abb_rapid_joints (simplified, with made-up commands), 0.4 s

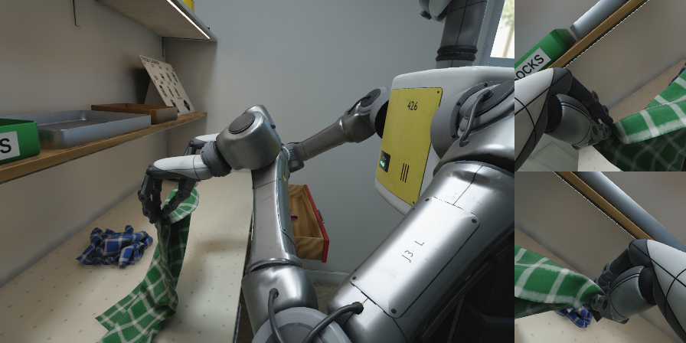R joints 38 43 -46 133 10 -91 65, 607 -150 1082, 33 3 -95, 94 7 33, 0, tips 18 46 133, 25 57 136, 6 56 135, -11 51 131. L joints 40 34 -48 131 4 -100 66, 602 113 1081, 33 0 -94, -94 0 -33, 0, tips 18 -46 134, 26 -58 136, 7 -57 136, -11 -51 131. Torso joints 800. Base. Camera 402 613 1313, 3 -96 -26, -100 -5 7
T_ROB_R: MoveAbsJ [38.4,42.9,-45.8,133.4,10.3,-91.3,64.8], v10, fine, tool0;
T_ROB_R: g_MoveTo 0.0;
T_ROB_R: Set_thumb [17.9,45.8,132.8];
T_ROB_R: Set_index [25.0,57.2,135.6];
T_ROB_R: Set_middle [5.5,56.1,134.7];
T_ROB_R: Set_ring [-11.2,51.3,131.2];
T_ROB_L: MoveAbsJ [40.1,33.8,-48.1,131.4,3.7,-100.3,65.7], v10, fine, tool0;
T_ROB_L: g_MoveTo 0.0;
T_ROB_L: Set_thumb [17.7,-45.6,134.0];
T_ROB_L: Set_index [26.0,-58.1,135.6];
T_ROB_L: Set_middle [6.8,-56.9,135.7];
T_ROB_L: Set_ring [-11.1,-51.2,131.5];
Set_torso [800.3];
Set_base [0.0,0.0,0.0];

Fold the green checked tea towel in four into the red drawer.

T_ROB_R: MoveAbsJ [43.1,45.1,-42.3,134.5,13.5,-93.2,64.4], v200, fine, tool0;
T_ROB_R: Set_thumb [21.8,78.4,115.5];
T_ROB_R: Set_index [20.1,34.4,124.3];
T_ROB_R: Set_middle [5.2,46.2,129.3];
T_ROB_R: Set_ring [-11.2,51.1,131.1];
T_ROB_L: MoveAbsJ [46.2,33.2,-45.4,131.0,6.1,-101.9,64.1], v200, fine, tool0;
T_ROB_L: Set_thumb [18.8,-53.6,130.8];
T_ROB_L: Set_index [24.1,-50.8,132.8];
T_ROB_L: Set_middle [6.6,-53.5,134.3];
Set_base [-0.1,0.0,0.0];
